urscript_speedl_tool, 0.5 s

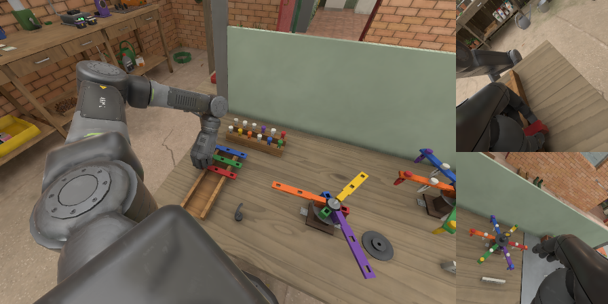R 494 78 11, 0 100 0, 71 0 71, 96, tips 15 -12 123, 21 106 124, 4 106 125, -13 107 122, -28 104 102. L -106 551 422, 0 100 0, 41 0 91, 5, tips 15 -33 124, 16 -62 125, 6 -43 74, -10 -41 66, -21 -39 59. Base. Head 45 48. Camera 589, -1 75 66, 100 2 0

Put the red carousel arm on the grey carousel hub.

speedl(in_tool([0.000, 0.000, 0.000, 0.00, 0.00, 0.00]), a=5) # right
rq_move(0) # right
set_thumb([0.000, 0.000, 0.000]) # right
set_index([0.000, 0.000, 0.000]) # right
set_middle([0.000, 0.000, 0.000]) # right
set_ring([0.000, 0.000, 0.000]) # right
set_little([0.000, 0.000, 0.000]) # right
speedl(in_tool([-0.001, 0.001, -0.039, 0.00, 0.00, 0.00]), a=5) # left
rq_move(255) # left
set_thumb([0.004, -0.035, -0.014]) # left
set_index([0.006, 0.034, -0.013]) # left
set_middle([0.000, 0.000, -0.009]) # left
set_ring([0.000, -0.001, -0.004]) # left
set_little([-0.001, 0.000, -0.007]) # left
set_base([0.000, 0.000, 0.000])
set_head([0.00, 0.00])
